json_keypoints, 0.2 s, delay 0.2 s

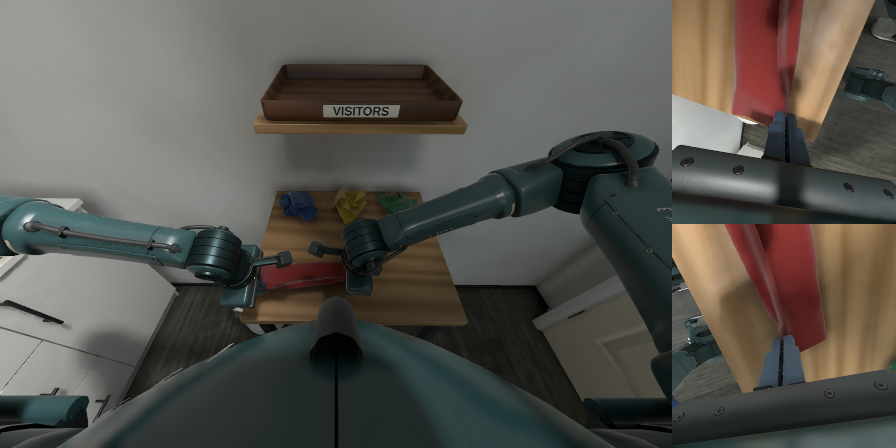R 369 -44 55, 24 0 -97, 97 -1 24, 2. L 340 174 62, 22 -1 -97, -97 -1 -22, 2. Base. Head 0 48. Camera 108 0 536, 67 0 -74, 0 -100 0
{"right": {"points": [341.0, -44.0, 171.4, 358.6, -43.6, 52.2, 380.0, -43.7, 57.4]}, "left": {"points": [313.1, 174.7, 178.6, 329.2, 173.4, 59.2, 350.5, 173.6, 64.0]}, "base": [0.0, 0.0, 0.000], "head": [0.001, 0.838]}

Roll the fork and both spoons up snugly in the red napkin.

{"right": {"points": [338.2, -44.1, 149.6, 352.9, -43.8, 29.9, 375.4, -43.9, 34.9]}, "left": {"points": [313.4, 175.3, 154.8, 326.5, 174.1, 34.9, 348.9, 174.2, 39.6]}, "base": [-0.2, -0.2, 0.000], "head": [0.003, 0.836]}
